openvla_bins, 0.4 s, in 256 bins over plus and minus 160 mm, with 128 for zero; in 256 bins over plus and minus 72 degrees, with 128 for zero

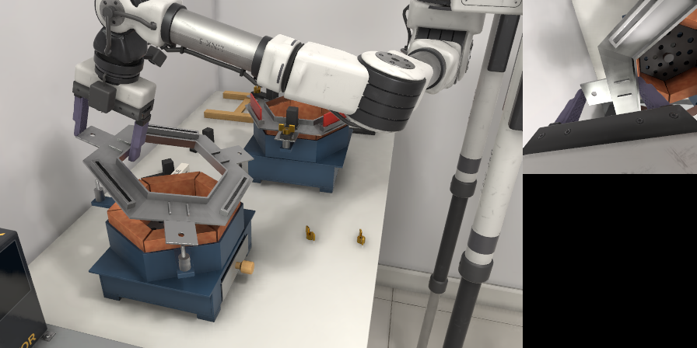R -248 -54 783, -29 78 56, 91 40 -8, 88. Base. Camera 1369, 0 -87 -50

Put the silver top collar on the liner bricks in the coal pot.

125 154 143 126 132 121 180 128 128 128
